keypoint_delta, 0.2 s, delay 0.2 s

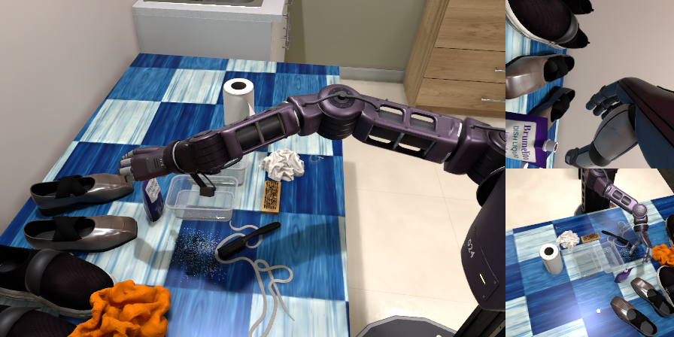R -233 573 606, -39 64 66, -90 -9 -43, 56, tips 12 6 105, 18 73 105, 3 74 105, -10 74 102, -23 74 92. Camera 771, 0 68 73, 100 0 0

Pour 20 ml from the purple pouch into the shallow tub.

R500519500504500502496499498t500500500i500500500m500500500r500499500l500502500
